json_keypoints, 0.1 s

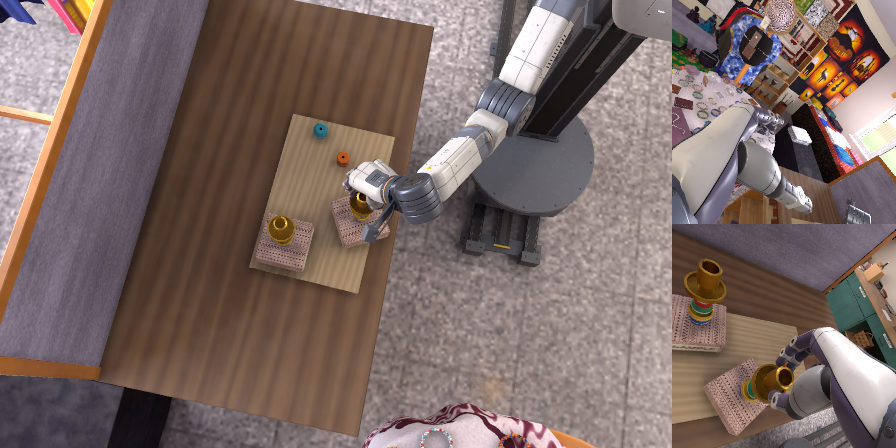R 551 -544 196, 0 0 -100, -55 -83 0, 31, tips 14 24 124, 23 70 125, 5 68 125, -10 43 56, -22 42 51. L 586 18 552, 25 -95 -20, -97 -25 -2, 96, tips 15 12 123, 21 -106 124, 4 -106 125, -13 -107 122, -28 -104 102. Camera 947 -542 1409, -26 -4 -96, -20 98 2
{"right": {"points": [550.7, -544.3, 316.2, 564.5, -522.6, 196.3, 536.5, -564.7, 196.2], "thumb": [14.0, 23.6, 124.3], "index": [23.3, 70.4, 125.1], "middle": [5.2, 68.0, 125.2], "ring": [-10.4, 43.0, 56.1], "little": [-22.0, 41.6, 51.0]}, "left": {"points": [555.8, 131.8, 576.1, 530.0, 3.5, 550.9, 642.2, 33.1, 552.8], "thumb": [15.0, 12.0, 123.1], "index": [21.1, -105.6, 124.2], "middle": [4.0, -106.2, 125.3], "ring": [-12.6, -106.9, 121.5], "little": [-28.1, -104.4, 102.2]}}

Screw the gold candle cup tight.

{"right": {"points": [550.9, -544.2, 316.2, 554.4, -517.7, 196.3, 546.5, -569.7, 196.2], "thumb": [14.1, 22.5, 124.3], "index": [23.2, 69.7, 125.1], "middle": [5.2, 70.0, 125.2], "ring": [-10.4, 43.0, 59.1], "little": [-22.0, 41.6, 53.0]}, "left": {"points": [555.5, 131.9, 575.9, 529.8, 3.5, 550.7, 642.0, 33.1, 552.6]}}
